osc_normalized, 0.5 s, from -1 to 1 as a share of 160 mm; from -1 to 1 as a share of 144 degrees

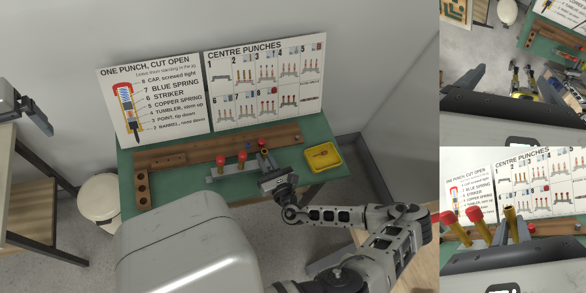R 479 -278 113, 100 7 -4, 7 -100 0, 19. L 472 254 540, 0 0 -100, 0 -100 0, 110. Base. Camera 102 -10 1024, 44 -14 -89, -31 -95 0

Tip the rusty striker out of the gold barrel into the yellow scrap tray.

[0.000, 0.000, 0.292, 0.000, 0.000, 0.000, 1.00, 0.000, 0.000, 0.000, 0.000, 0.000, 0.000, -1.00, 0.000, 0.000, 0.000]
